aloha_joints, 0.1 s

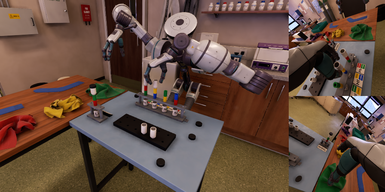R joints 20 134 37 119 102 -57 58, 658 -218 1151, 0 0 -100, 100 0 0, 119, tips 21 -14 152, 30 130 154, 6 130 155. L joints 122 52 -61 119 89 -78 24, 654 96 1052, -4 -5 -100, -71 70 -1, 44, tips 21 -26 153, 34 -90 155, 9 -90 155. Torso joints 285. Camera 1387 544 1374, -73 -52 -45, -59 81 1
[2.128, 0.899, -1.063, 2.082, 1.547, -1.365, 0.427, 0.37, 0.021, -0.026, 0.153, 0.034, -0.090, 0.155, 0.009, -0.090, 0.155, 0.353, 2.343, 0.637, 2.085, 1.787, -1.001, 1.012, 1.00, 0.021, -0.014, 0.152, 0.030, 0.130, 0.154, 0.006, 0.130, 0.155, 0.285]

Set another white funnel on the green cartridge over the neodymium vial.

[2.174, 0.886, -1.068, 2.024, 1.584, -1.383, 0.394, 0.37, 0.021, -0.025, 0.153, 0.034, -0.090, 0.154, 0.008, -0.089, 0.154, 0.353, 2.344, 0.638, 2.084, 1.788, -1.001, 1.012, 1.00, 0.021, -0.014, 0.152, 0.030, 0.130, 0.154, 0.006, 0.130, 0.155, 0.285]
